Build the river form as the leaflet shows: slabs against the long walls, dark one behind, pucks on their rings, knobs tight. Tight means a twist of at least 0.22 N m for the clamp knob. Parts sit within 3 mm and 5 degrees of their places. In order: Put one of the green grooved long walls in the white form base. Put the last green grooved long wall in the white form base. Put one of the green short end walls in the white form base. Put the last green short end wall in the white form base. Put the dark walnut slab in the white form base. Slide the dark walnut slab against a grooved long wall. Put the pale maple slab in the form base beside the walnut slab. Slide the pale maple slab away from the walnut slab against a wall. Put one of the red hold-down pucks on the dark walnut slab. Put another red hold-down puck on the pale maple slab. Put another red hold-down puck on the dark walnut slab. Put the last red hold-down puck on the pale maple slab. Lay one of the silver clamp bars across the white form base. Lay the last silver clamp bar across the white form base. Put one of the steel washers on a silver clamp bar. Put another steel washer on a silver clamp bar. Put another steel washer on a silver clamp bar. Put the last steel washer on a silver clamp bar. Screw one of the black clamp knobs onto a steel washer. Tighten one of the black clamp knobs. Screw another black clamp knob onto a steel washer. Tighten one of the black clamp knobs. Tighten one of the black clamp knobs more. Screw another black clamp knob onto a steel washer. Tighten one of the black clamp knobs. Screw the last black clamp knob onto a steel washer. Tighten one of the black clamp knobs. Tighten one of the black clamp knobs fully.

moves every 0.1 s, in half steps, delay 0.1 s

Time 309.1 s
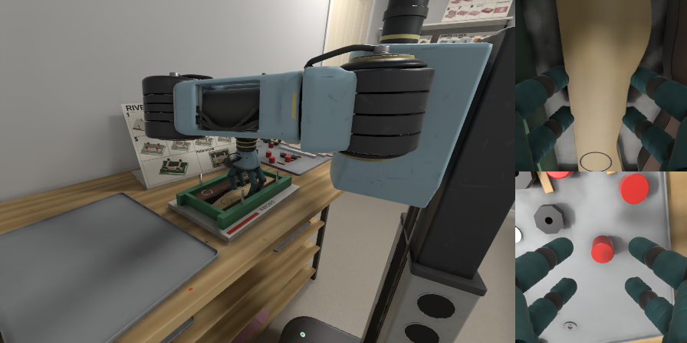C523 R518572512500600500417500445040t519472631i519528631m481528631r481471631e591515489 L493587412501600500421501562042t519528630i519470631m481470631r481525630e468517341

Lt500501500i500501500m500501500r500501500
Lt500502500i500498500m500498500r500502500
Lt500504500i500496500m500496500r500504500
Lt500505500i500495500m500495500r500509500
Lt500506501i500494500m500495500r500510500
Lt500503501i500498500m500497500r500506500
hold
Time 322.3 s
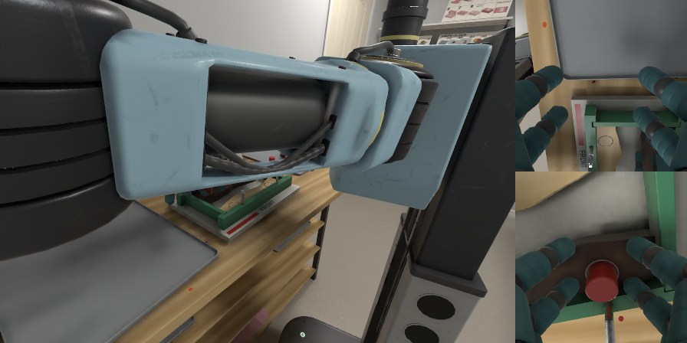C523 R466580402500600500421500438038t519473631i519527631m481527631r481473631e523526454 L458554348500600500421500562055t519536631i519464631m481464631r481536631e475506274

R502420499
R504416501e492458500
R504426499
R504452501
R502474501
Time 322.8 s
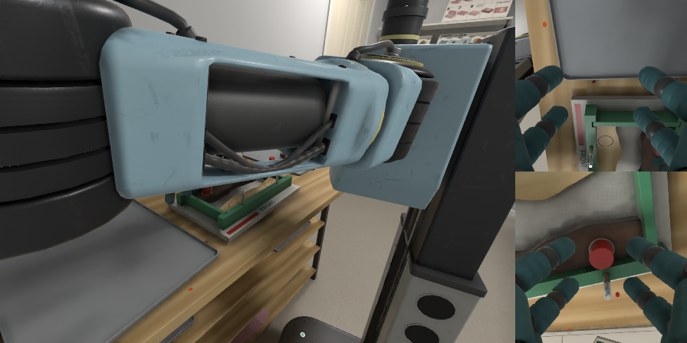C523 R466566402500600500421500438038t519473631i519527631m481527631r481473631e522520454 L458554348500600500421500562055t519536631i519464631m481464631r481536631e475506274

hold
hold
hold
R511498516t500498500i500502500m500502500r500498500
R520498536
R537500569t500499500
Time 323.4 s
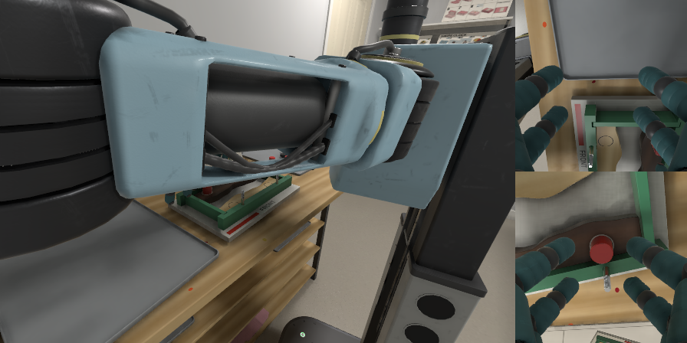C523 R467564403500600500421500438039t519472631i519528631m481528631r481472631e523519456 L458554348500600500421500562055t519536631i519464631m481464631r481536631e475506274

R551500596
R561500616
R566500627
R569500630e594496586
R569500630
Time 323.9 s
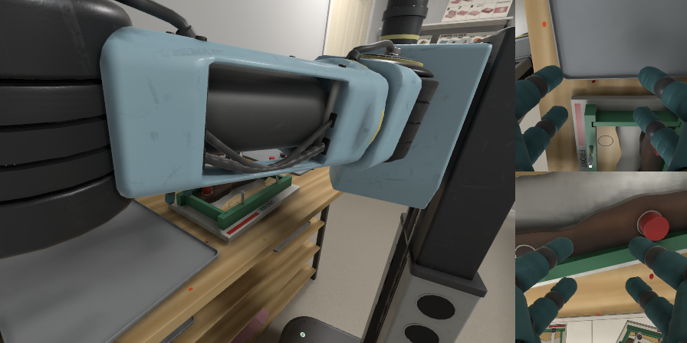C523 R476564422499600500421499438041t519472631i519529631m481529631r481471631e537520473 L458554348500600500421500562055t519536631i519464631m481464631r481536631e475506274

R569498630
R569498630
R569498630
R569500630
R569504630
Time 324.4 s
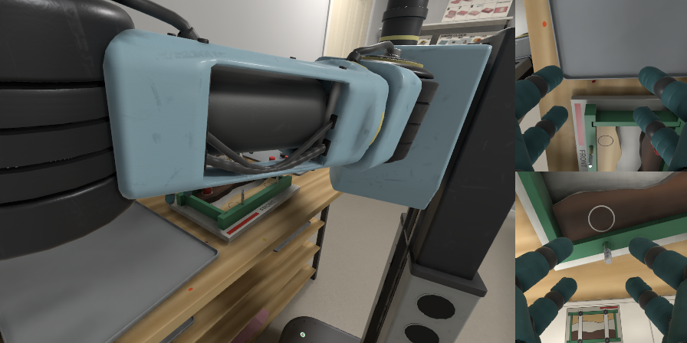C523 R488564446499600500421499438041t519472631i519529631m481529631r481471631e555519483 L458554348500600500421500562055t519536631i519464631m481464631r481536631e475506274

R569508630
R568518629
R566528627502500499500
R565538623e585490506
R563544624e575486502
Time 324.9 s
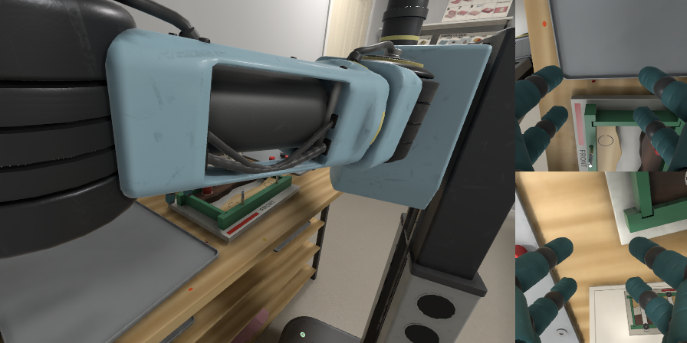C523 R502567474500600499421499438041t519472631i519529631m481529631r481471631e579517489 L458554348500600500421500562055t519536631i519464631m481464631r481536631e475506274

R562548620
R560548614
R551540594
R540530572
R524518541
